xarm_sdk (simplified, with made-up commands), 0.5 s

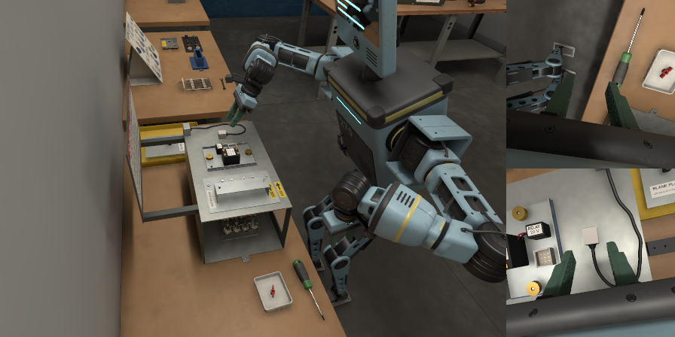R 507 -185 1035, 49 0 -87, 0 -100 0, 42. L 309 350 956, -14 0 -99, 99 6 -14, 42. Base. Camera 749 823 1715, -24 -71 -66, -96 27 6
right.set_servo_cartesian([506.9, -185.4, 1035.2, -179.7, -29.3, -0.2])
right.set_gripper_position(328)
left.set_servo_cartesian([309.4, 350.0, 956.1, -172.1, -0.2, 93.2])
left.set_gripper_position(322)
base.move(0.0, 0.0, 0.0)

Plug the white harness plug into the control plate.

right.set_servo_cartesian([510.2, -185.4, 1033.5, -179.7, -29.1, -0.2])
left.set_servo_cartesian([312.5, 349.9, 955.2, -171.9, -0.3, 93.2])
base.move(-4.4, 0.0, 0.0)
